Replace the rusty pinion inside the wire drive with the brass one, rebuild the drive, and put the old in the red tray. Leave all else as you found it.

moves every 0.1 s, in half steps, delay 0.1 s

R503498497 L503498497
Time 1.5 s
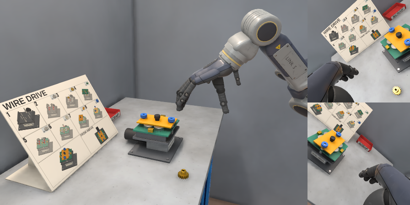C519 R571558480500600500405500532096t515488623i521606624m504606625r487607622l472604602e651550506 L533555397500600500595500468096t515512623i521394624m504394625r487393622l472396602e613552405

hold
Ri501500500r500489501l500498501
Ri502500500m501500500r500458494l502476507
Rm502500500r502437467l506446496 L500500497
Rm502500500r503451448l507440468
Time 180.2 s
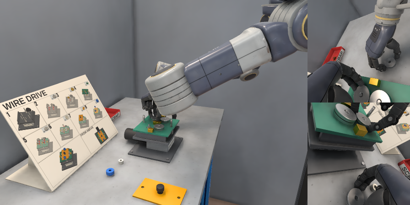C519 R515618501500600500409500460046t515516624i523577626m506577625r490540566l479539560e613554528 L502593471500600500539500408030t515476624i524431625m506431625r490458556l478458551e510534368

Rt500505500i500496500m500496500 Lt500483496i498510498m501508497
Rt500506500i500495500m500495500 Lt500494499i499503499m500503499
R503498497t500506500i500495500m500495500 Lt500501500i500499500m500499500
Rt500504500i500495500m500495500 Lt500502500i500498500m499498500
Rt500499500i500495500m500495500 L501492498t500503500i500498500m500498500
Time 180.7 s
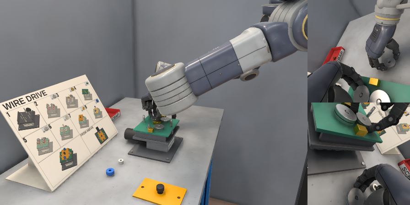C519 R515618501500600500409500460035t515522624i523572626m506572625r490540566l479539560e613554528 L502593471500600500539500408034t514478624i524428626m506429626r490458556l478458551e510534368

Rt500500499i500499500m500499500 L501482498
Rt501510498i500497499m500497499r500500499l500501499 L501462498i500499500
Rt502520495i499494498m500494497r500500497l500500497 L499446494t501500500m500499500r500501502l500501502e487470497
R503498500t502524493i499490497m499490496l501500497 L488438480r500501504l501502503e488464483
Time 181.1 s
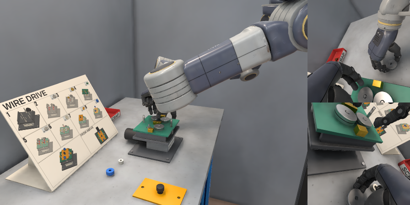C519 R515618501500600500409500459032t515524624i524570625m506570625r490540565l479539559e613555528 L502585471500600500539500408037t514480624i524427626m506428626r490458557l478459552e509530368

Rt502522494r500500497l501500497 L473442463l501502505e493468464
Ri499489497m500489496r500500497l501501497 L457466439500498500500r500501506e503478446
R501494496 L442490419m501500500e513490430
R501484496r500500497l500500498 L434500413r500501504l500500502e520494428
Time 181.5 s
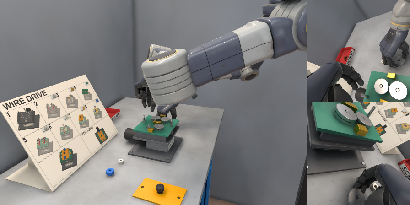C519 R515617501500600500409500459030t515524624i524569625m506570625r490540561l479540555e613554528 L492578459499600500540500408037t515480624i524427626m506427626r490460563l479461557e509525356

R501470498i498490498l500500498 L436504414r500500502e522498438
R502444501r500501497l500500498 L439518417r500500502l500500502e526504443
R503418500 L441534421500498500500e527514455
R499404494r500501498l500501498 L449554430e526526472
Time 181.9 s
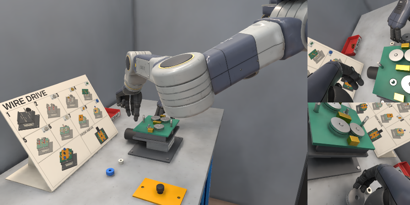C519 R515603501500600500409500460031t515524624i524570625m507570625r490541558l479540553e614551531 L476583438500600500541500409037t515480624i524427626m507427626r490460566l478461559e515526343

R496402486500498500500 L457572442l501500501e524534483
R488406470 L470588458500500500500e521542499
R482414452t501521494r499501499l500501499 L482592475e518544510
R475434433 L493580487e513538516
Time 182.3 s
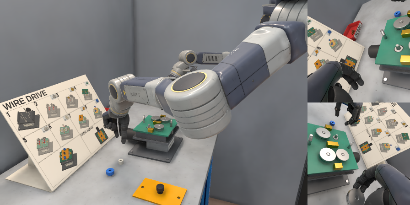C519 R512584493500600500409500459031t515524624i524570625m507570625r490542556l478541551e607544536 L470603431500600500541500409037t515480624i524427626m507427626r490460566l479461560e520535341

R469454418 L499560494e509528515
R464472408 L501532498
R463488406500498500500e415492475 L503508500
R465496404e417492469
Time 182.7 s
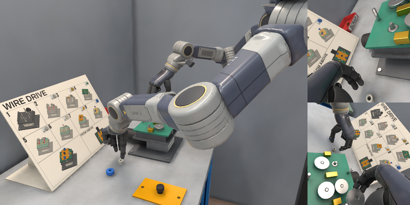C519 R504579475501600500409501458031t515524624i524569625m507570625r490542556l478542551e589541533 L470609430500600500541500409037t515480624i524427626m507427626r490460566l479461560e521539343

R463498406e422496460
R466508413e430500453
R471520422e444504454
R484534453e474514469
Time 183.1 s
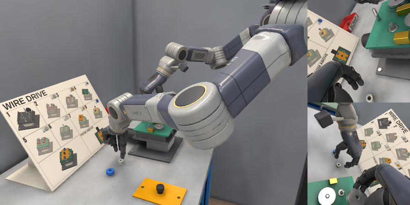C519 R496581456501600500409501458031t515524624i524569625m507570625r490542556l478542551e574541523 L470609430500600500541500409037t515480624i524427626m507427626r490460566l479461560e521539343

R496542486500498503500e501518486
R502528501e508512496
R505508504
hold
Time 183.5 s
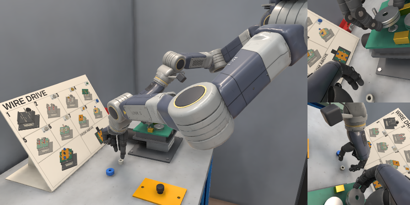C519 R495587454500600500410500457031t515524624i524569625m507570625r490542556l478542551e574543521 L470609430500600500541500409037t515480624i524427626m507427626r490460566l479461560e521539343

R503498500
L501502498t500496500i500505500m500505500
R503502500496500499500 L503520500
R504506501494500498500 L503536500t500499500i500501500m500501500
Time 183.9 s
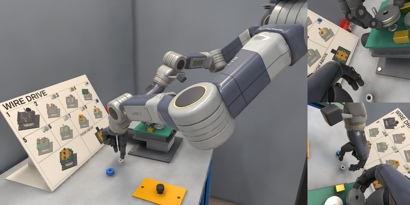C519 R495588454501600498410500457031t515524624i524569625m507570625r490542556l478542551e574544521 L470612430500600500541500409030t515476624i524431626m507431626r490460566l479461560e522540344

R504508501 L503538500t500493499i500504499m500503499r500500499l500500499
R503508503 L503530500t500498500i500501500m500501500r500500499l500501500
R503508503 L503516500t500495499i499504499m499504499l500500499
R503508500 Lt500502500i500499500m500499500r500500501l500500501
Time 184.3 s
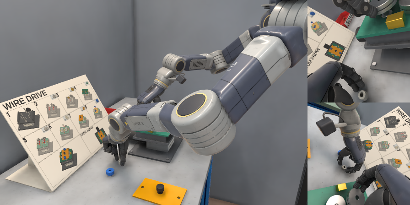C519 R496590454501600498410500457031t515524624i524569625m507570625r490542556l478542551e575545521 L470618430500600500541500409025t515473624i524433625m506433625r490460566l479461559e523543346

R503504500 Lt500502501
Rt503521494r500501500
hold
Lr500500499
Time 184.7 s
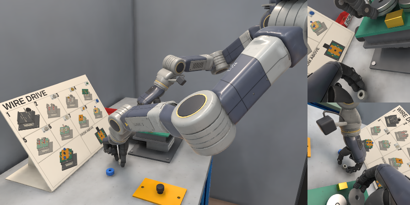C519 R496591454501600498410500457031t515524624i524569625m507570625r490542556l478542551e576545521 L470618430500600500541500409028t515475625i524432625m507432625r490460567l478461560e523543346

hold
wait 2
L503498503
hold
hold
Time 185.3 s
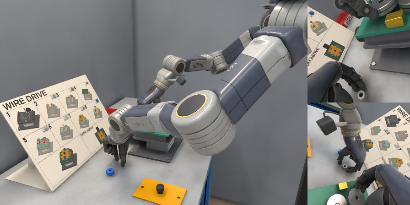C519 R496591454501600498410500457031t515524624i524569625m507570625r490543556l478542551e576545521 L470617430500600500541500409028t515475625i524432625m507431625r490460566l478461560e523543346

L503498500
hold
R503502500
R503512500
R503514500
hold
